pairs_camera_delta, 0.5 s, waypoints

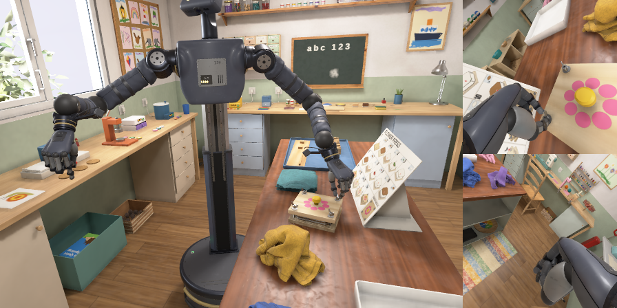R -486 65 878, 4 94 34, 6 33 -94, 0, tips 21 44 80, 17 48 125, 6 43 74, -10 40 66, -22 39 60. L 416 158 1132, 9 93 35, -40 -29 87, 3, tips 16 -35 124, 16 -61 125, 7 -44 68, -10 -41 60, -21 -40 54. Base. Camera 629, -5 -94 -34

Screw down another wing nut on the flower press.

R: position x=+0 y=+0 z=+0 rotation rx=-0.1 ry=-0.2 rz=-0.3 thumb thumb_x=+0 thumb_y=+0 thumb_z=+0 index index_x=+0 index_y=+0 index_z=+0 middle middle_x=+0 middle_y=+0 middle_z=+0 ring ring_x=+0 ring_y=-1 ring_z=+1 little little_x=+0 little_y=+0 little_z=+0 | L: position x=-26 y=-22 z=-55 rotation rx=-3.4 ry=-15.0 rz=-2.2 grip=+4 thumb thumb_x=-1 thumb_y=+4 thumb_z=+1 index index_x=-1 index_y=-2 index_z=+1 middle middle_x=+0 middle_y=+1 middle_z=+6 ring ring_x=+0 ring_y=+0 ring_z=+5 little little_x=+0 little_y=+1 little_z=+5 | base forward=+0 left=+0 turn_left=+0.0
